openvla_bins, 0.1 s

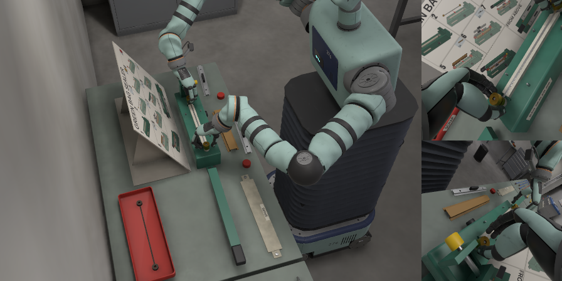R -75 -157 1637, 2 64 77, 49 66 -57, 26, tips 13 20 105, 18 58 105, 3 59 105. L -13 12 1506, 4 64 76, 100 -1 -5, 26, tips 13 -20 104, 18 -59 105, 3 -59 105. Base. Camera 1245, -3 -64 -76

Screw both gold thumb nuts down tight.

128 129 129 127 99 94 81 128 128 128 128 128 128 128 128 128 128 128 128 127 99 94 83 128 128 128 128 128 128 128 128 128 128 128 128
